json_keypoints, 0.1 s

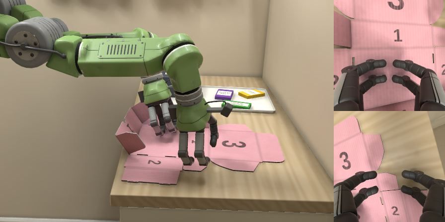R 669 -185 40, 24 19 -95, -24 -94 -25, 48, tips 18 -32 131, 18 32 130, -18 32 131, -18 -32 131. L 579 4 10, 33 -21 -92, -10 -98 19, 12, tips 18 14 131, 18 -14 130, -18 -13 130, -18 14 130. Base. Camera 643 -1129 481, -6 94 -34, 100 7 3
{"right": {"points": [640.5, -208.0, 154.2, 677.3, -152.7, 48.6, 661.2, -216.6, 31.5], "thumb": [18.4, -31.7, 130.9], "index": [18.4, 32.4, 130.4], "middle": [-18.4, 32.5, 130.6], "ring": [-18.4, -32.1, 130.7]}, "left": {"points": [539.6, 28.8, 120.7, 577.2, -11.7, 13.0, 580.3, 19.2, 7.1], "thumb": [18.4, 13.8, 131.0], "index": [18.4, -13.8, 130.4], "middle": [-18.4, -12.6, 130.0], "ring": [-18.4, 13.5, 130.5]}, "base": [0.0, 0.0, 0.000]}

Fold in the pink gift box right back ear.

{"right": {"points": [641.8, -207.1, 140.8, 678.3, -151.9, 35.1, 662.2, -215.7, 18.1], "thumb": [18.4, -31.8, 130.8], "index": [18.4, 32.7, 130.8], "middle": [-18.4, 32.7, 130.7], "ring": [-18.4, -32.3, 130.8]}, "left": {"points": [539.2, 29.3, 107.3, 576.9, -11.9, -0.1, 580.1, 18.7, -6.1], "thumb": [18.4, 14.2, 130.9], "index": [18.4, -13.9, 130.8], "middle": [-18.4, -28.4, 140.7], "ring": [-18.4, 14.1, 130.6]}}
